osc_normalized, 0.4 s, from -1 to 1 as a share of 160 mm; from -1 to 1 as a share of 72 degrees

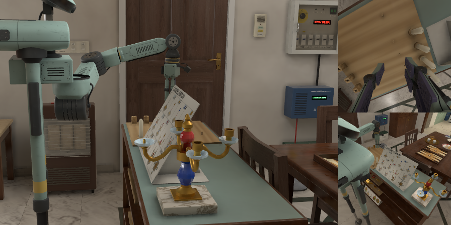R 681 269 188, -1 -2 -100, -54 -84 2, 43. Base. Camera 135 -1543 515, 28 94 -21, 96 -28 2

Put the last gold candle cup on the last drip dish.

[0.468, 0.356, -0.309, 0.003, -0.002, -0.095, 0.28, 0.000, 0.000, 0.000]
